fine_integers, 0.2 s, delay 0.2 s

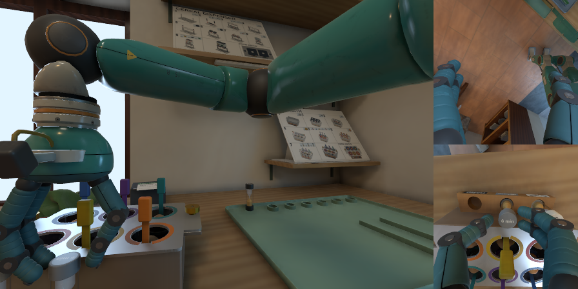R 433 -94 103, 0 1 -100, 52 85 1, 36, tips 0 -27 145, 12 26 146, -12 26 146. L 246 470 242, 0 0 -100, 0 -100 0, 126, tips 0 75 145, 12 -74 147, -12 -74 147. Base. Head -46 0. Camera 167 -65 231, 70 -72 0, -72 -70 0
43255,-9444,10257,-8510,-30162,-157,3573,0,-2702,14526,1151,2556,14649,-1151,2605,14600,24560,47039,24235,31405,-6,47,12610,0,7513,14545,1152,-7403,14656,-1151,-7404,14656,0,0,0,-8017,5

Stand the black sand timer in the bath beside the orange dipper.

43421,-10192,15287,-9988,-29711,-172,3609,0,-2810,14524,1151,2627,14641,-1151,2647,14598,24561,47039,24235,31404,-6,47,12610,0,7514,14544,1152,-7403,14656,-1151,-7403,14656,4,3,0,-8014,5
